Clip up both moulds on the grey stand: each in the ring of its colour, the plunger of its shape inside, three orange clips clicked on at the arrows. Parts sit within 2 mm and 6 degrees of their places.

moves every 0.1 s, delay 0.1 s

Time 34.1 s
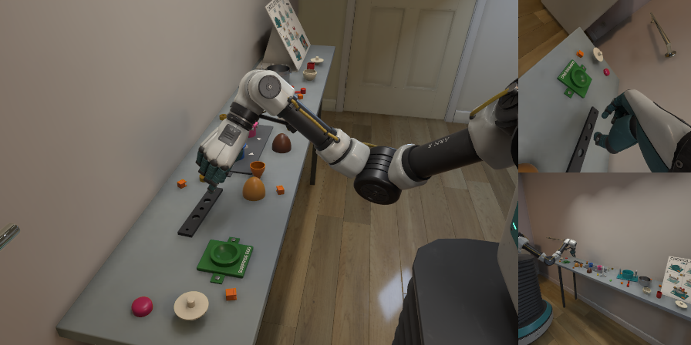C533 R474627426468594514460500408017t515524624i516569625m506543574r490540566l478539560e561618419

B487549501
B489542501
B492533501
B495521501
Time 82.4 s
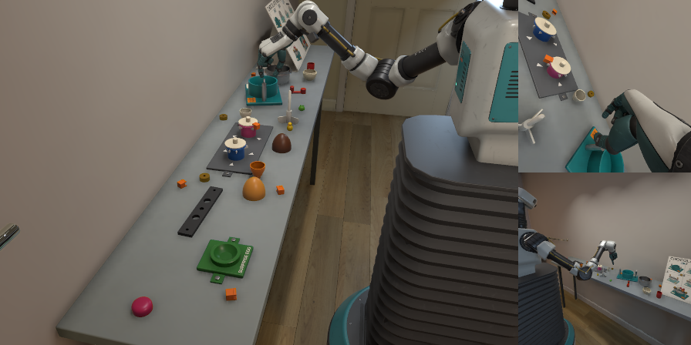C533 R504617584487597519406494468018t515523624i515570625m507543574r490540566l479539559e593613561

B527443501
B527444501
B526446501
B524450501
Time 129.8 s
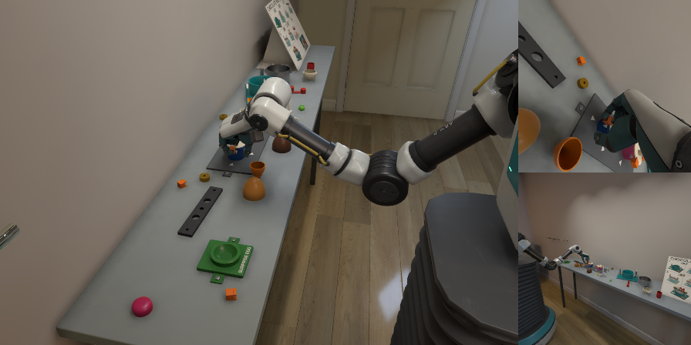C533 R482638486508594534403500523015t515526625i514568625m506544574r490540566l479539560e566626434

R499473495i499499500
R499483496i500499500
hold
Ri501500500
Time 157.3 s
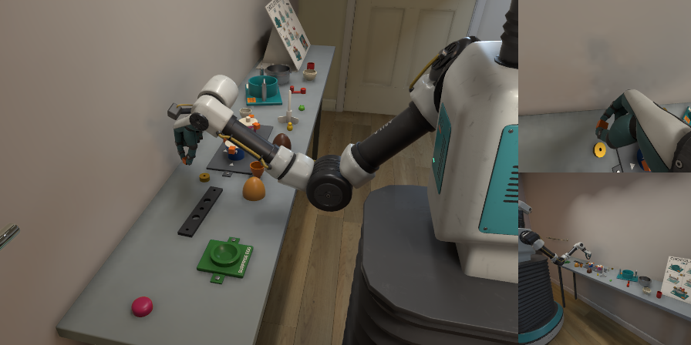C533 R452634478490599493438499578003t515534624i516560625m507545563r490542556l478542551e536624435

R522489548501511499500
R522492548501510499500
R522494547501510499500
R522496547501511499500
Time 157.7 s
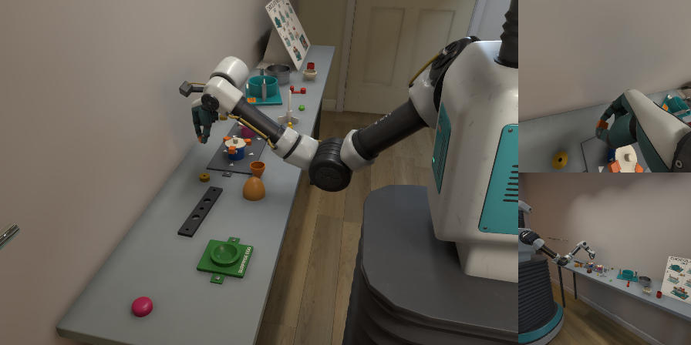C533 R461630498490599494450500586003t515534624i516560625m507545563r490543556l478542550e541622450

R522499548500511500500
R523502549500511500500
R523505547501511500500
R522509542501510499500
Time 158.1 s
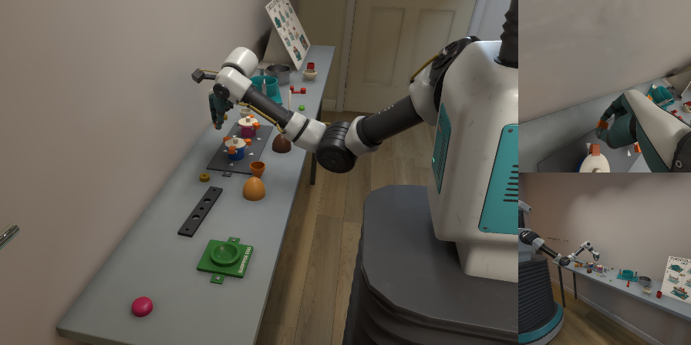C533 R470631518490599496464500593003t515534624i516560625m507545563r490543556l478542550e547618462

R519513533501509499500
R514515520501507500500
R508513509
R504506503500502500500
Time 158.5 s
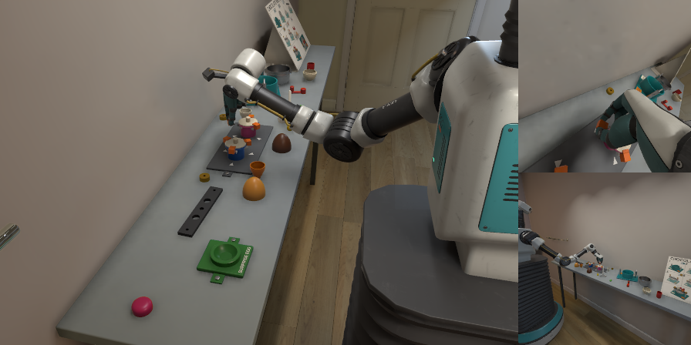C533 R476637530490600498474500597003t515534624i516560625m507545563r490543556l478542550e551617466

hold
hold
hold
R503498499501500500500
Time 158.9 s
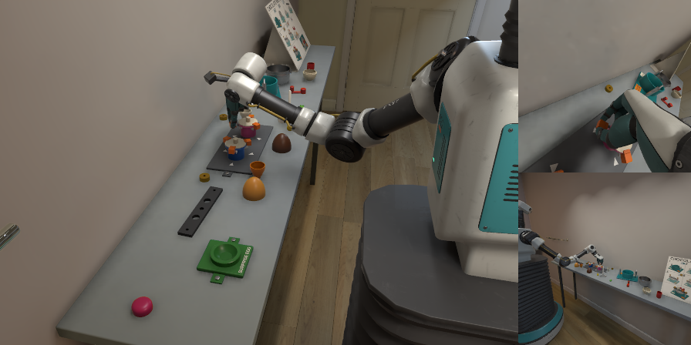C533 R477638531491600497475500597003t515534624i516560625m507545563r490543556l478542550e551617466

R505498499
R506498500
R506498500
R506498500
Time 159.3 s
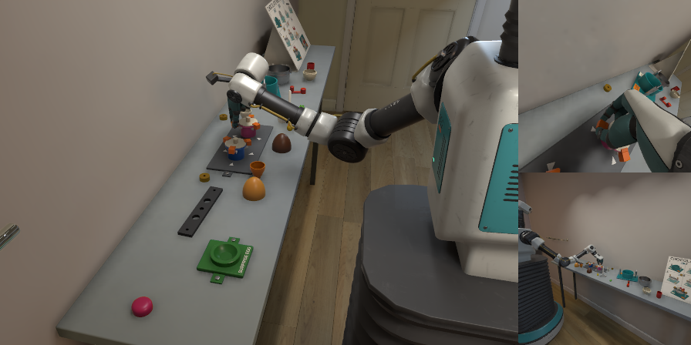C533 R479638531491600498475499597003t515534624i516560625m507545563r490543556l478542550e554618467

R505498500
R504498500
R504498500
hold
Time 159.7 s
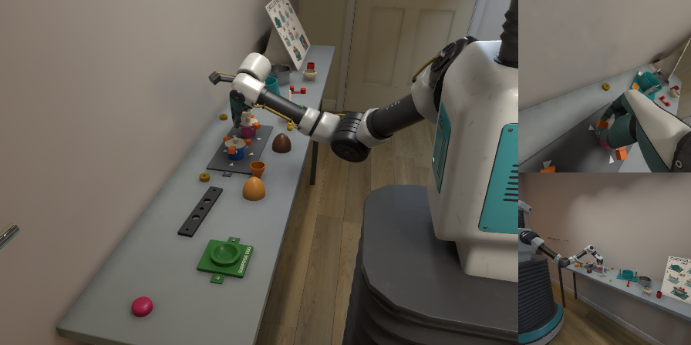C533 R480638531491600498475499597003t515534624i516560625m507545563r490543556l478542550e555618468

hold
hold
Rt501507498i501493498
Rt500501500i500499500
Rt500498500i500502500
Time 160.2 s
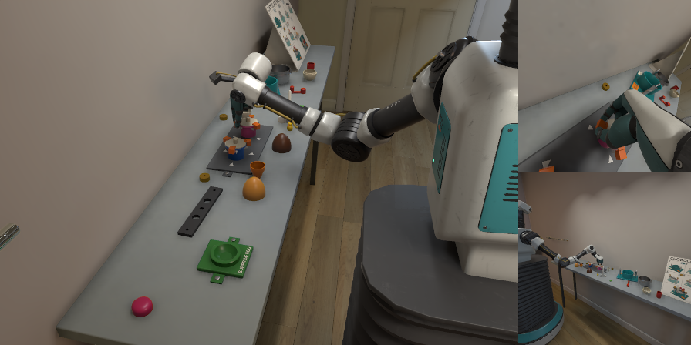C533 R480638531491600498475499597004t516533624i515560626m507545563r490543556l478542550e556618468

Rt500496500i500504500
Rt500493500i500507500m500500502r500499502l500499501
Rm500498506r500496504l501498505
Rm500499504r500499505l500499504
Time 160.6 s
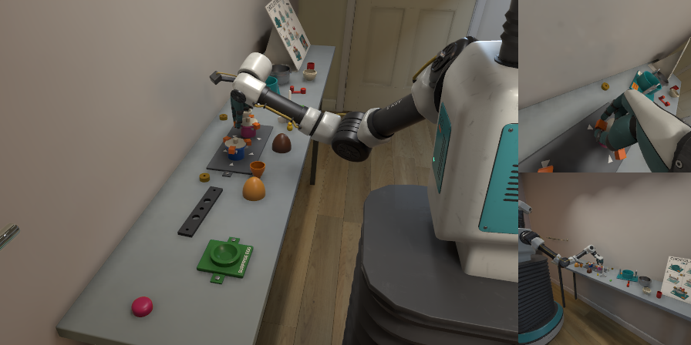C533 R480638532491600498475500597014t516527625i516567626m507545565r490542558l478540552e556618468

Rm500499506r500499503l501498504
Rm500500505r500501504l501499504
Rt499500500m500500505l501499504
R498498498500500498500r500501503
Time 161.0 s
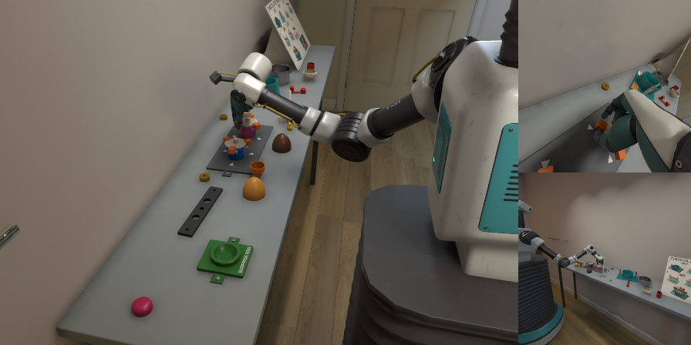C533 R480638532491600498475500597015t515526625i516568626m507544572r490541563l479539558e556618468

R493498497501499496500m500500502r500500502
R489498495502499494500l500500501
R488498492503498493500r500499501
R492498488503498492500
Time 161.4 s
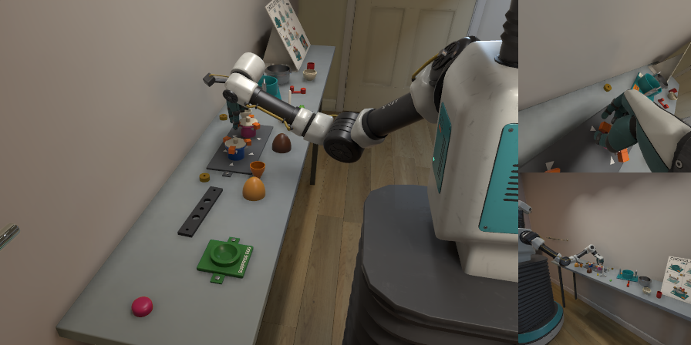C533 R477638530498600500474500596015t515526625i516568626m507544574r490541565l479539559e548617464

R498498484502499492500r500499501
R502499485501499494500
R505499491
R508499498501500499500
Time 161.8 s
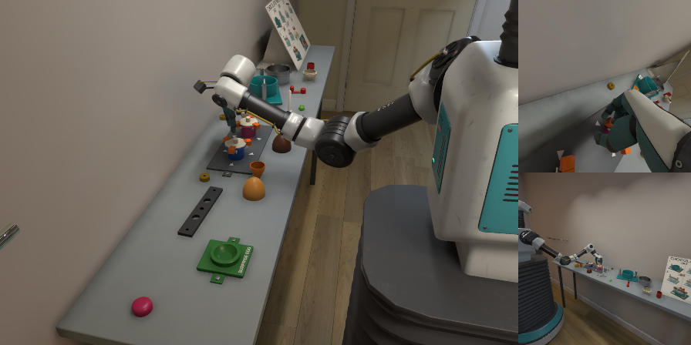C533 R477638525507600502472500596015t515526625i516568626m507544574r490540566l479539560e545618460

R510498502
R511498503
R512499504
R511499504
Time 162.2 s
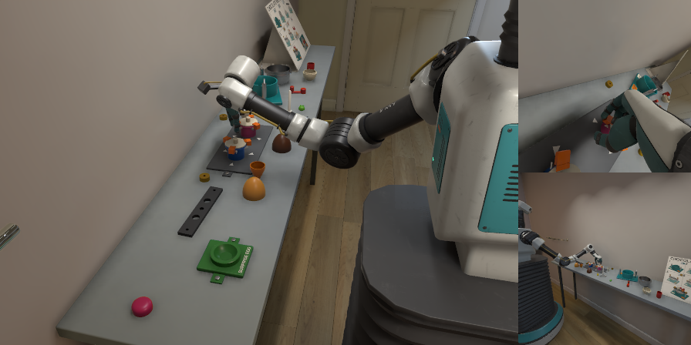C533 R479638526506600502471499596015t515526625i517568626m507544574r490540566l479539560e548619462

Ri497500500
R506499501i496500499
R502499499
R497498497
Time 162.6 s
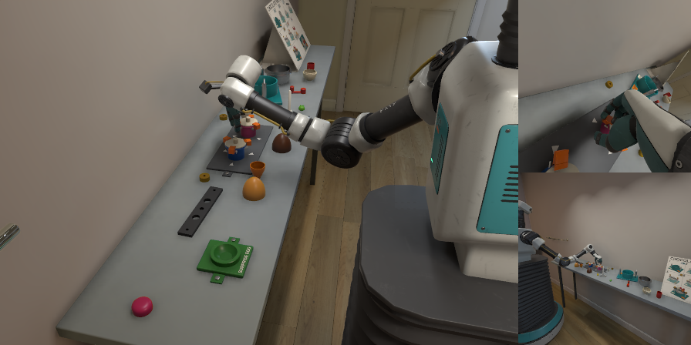C533 R479638526506600502471500596015t515526625i517568625m507544574r490540566l479539560e548619462

R494496496i496500500
R494488495
R495476496
R496474497i499499500
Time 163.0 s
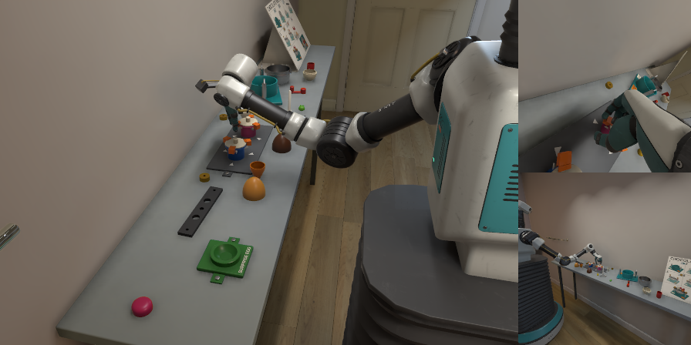C533 R477635525507600502472500596015t515526625i514568626m507544574r490540566l479539560e544617461

R498483498i500499500
hold
hold
hold
R505492498t500491500i500509500
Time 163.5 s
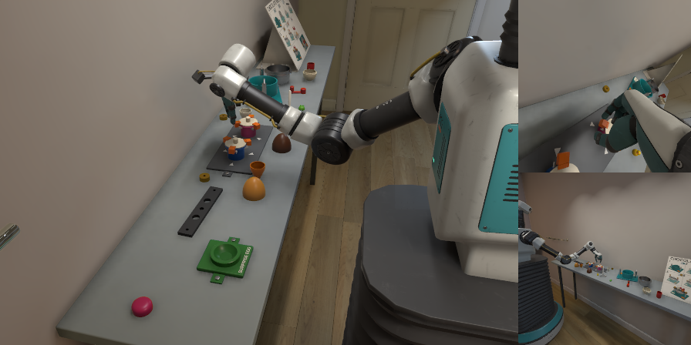C533 R476631525507600502472500596015t515526625i515568626m507544574r490540566l479539560e542615461

R510485497
R519476495
R526472493
R530469492
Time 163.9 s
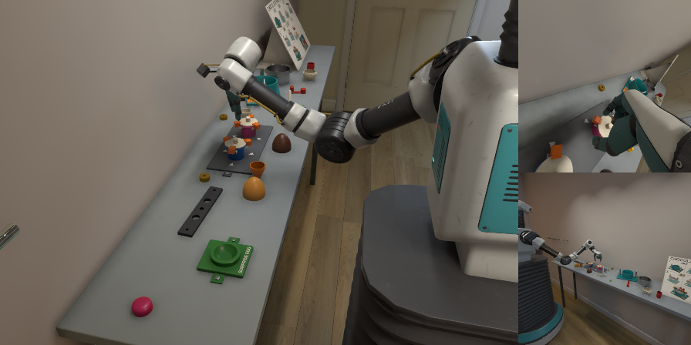C533 R483623524506600503472499596028t515517625i515577626m507544574r490540566l479539560e547616464

R531470492
R525475493
R518482495
R509490497
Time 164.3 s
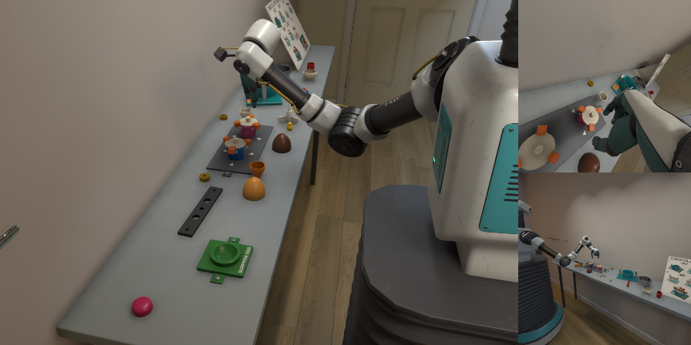C533 R493614521506600503472499596028t515517625i515577626m507544574r490540566l479539560e554615470

R504495498
hold
hold
hold
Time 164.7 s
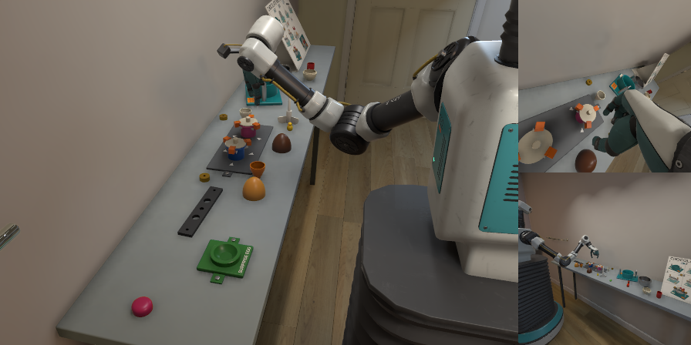C533 R493613521507600502472500596028t515517625i515577626m507544574r490540566l479539560e555615471

hold
hold
hold
hold
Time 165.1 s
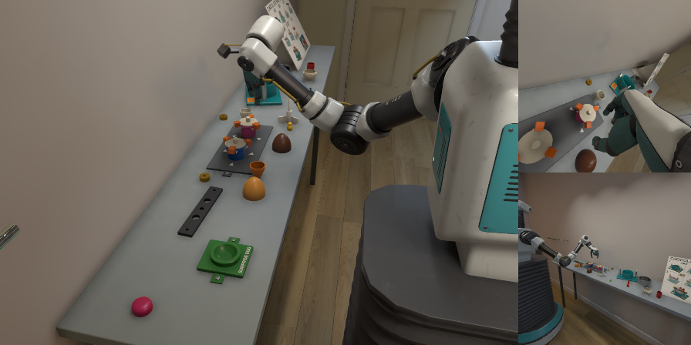C533 R493613521507600502472500596028t515517625i515577626m507544574r490540566l479539560e555615471

hold
hold
hold
hold
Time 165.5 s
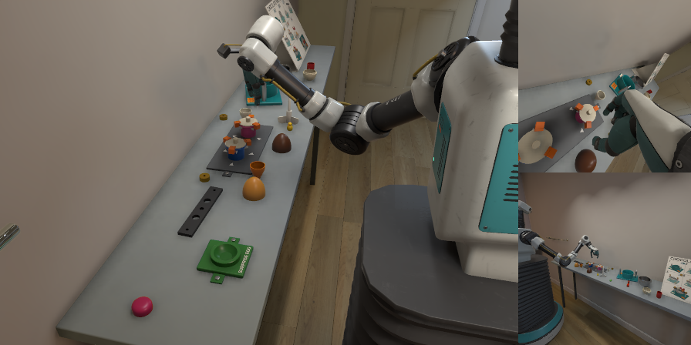C533 R493613521507600502472500596028t515517625i515577626m507544574r490540566l479539560e555615471

done
